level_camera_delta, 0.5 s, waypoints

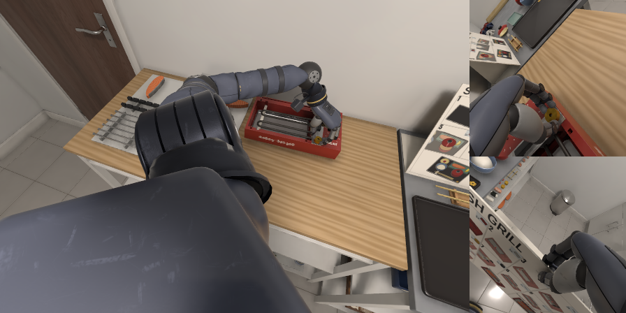R 462 312 -319, -19 98 8, 89 21 -40, 0, tips 16 39 125, 22 53 125, 5 50 126, -12 47 122, -27 50 109. L 286 562 453, 0 100 0, -83 0 56, 18, tips 15 -30 124, 24 -63 125, 6 -62 125, -10 -41 57, -22 -42 51. Base. Head 73 56. Camera 645, 0 83 56, 100 0 0

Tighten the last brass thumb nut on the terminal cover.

R499499499t500517493i498493497m500493496r500499499l500500500 L500500499500404501509t499504500i499496500m500495500r500500500l500501501 B500500500
